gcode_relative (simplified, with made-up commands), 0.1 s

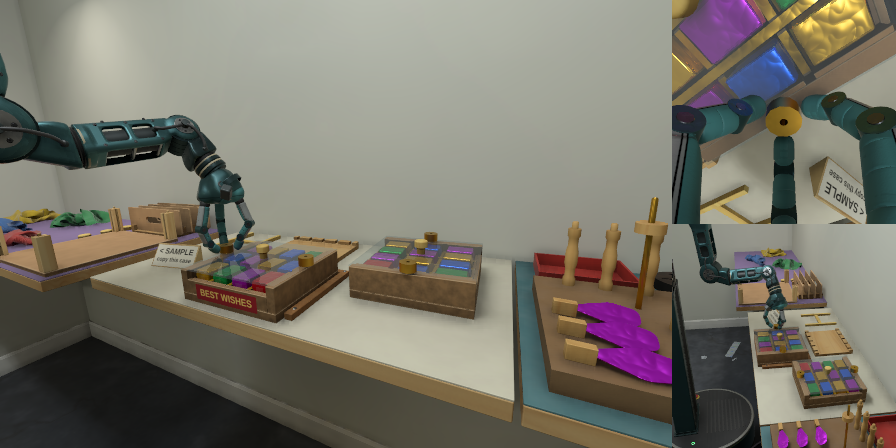R 382 -139 85, -1 0 -100, -38 93 1, 34, tips 0 -25 152, 22 12 152, -22 12 152. Base. Camera -111 -645 261, 88 42 -21, 42 -91 -4

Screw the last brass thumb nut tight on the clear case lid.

G91 G1 X-0.4 Y0.1 Z-0.1 A0.2 B-0.2 C10.0 S26.4
M100 (thumb) 0.0 1.7 0.4
M100 (index) -2.2 -1.1 -0.1
M100 (middle) 2.1 -1.0 -0.1
